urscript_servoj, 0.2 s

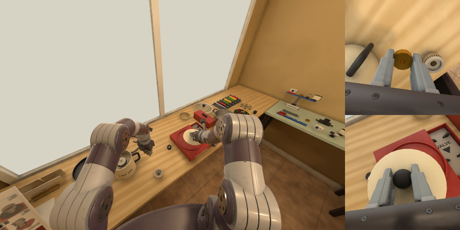R joints 22 0 50 102 129 28 28, 511 -280 214, 76 9 -64, 11 -99 -1, 31. L joints -19 33 25 79 0 42 161, 488 43 133, 0 0 -100, -61 -80 0, 30. Torso joints 705. Base. Camera 26 -20 812, 75 -17 -63, -22 -98 0
servoj([0.3759, -0.0033, 0.8785, 1.7812, 2.2570, 0.4872, 0.4971]) # right
rq_move(171) # right
servoj([-0.3262, 0.5843, 0.4403, 1.3737, 0.0073, 0.7394, 2.8116]) # left
rq_move(173) # left
set_torso([0.705])
set_base([0.000, 0.000, 0.0000])

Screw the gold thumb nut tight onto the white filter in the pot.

servoj([0.3753, -0.0060, 0.8792, 1.7823, 2.2593, 0.4863, 0.4956]) # right
rq_move(255) # right
servoj([-0.2281, 0.4885, 0.4420, 1.4464, -0.0045, 0.7716, 2.8493]) # left
rq_move(255) # left
set_base([0.000, 0.000, -0.0001])
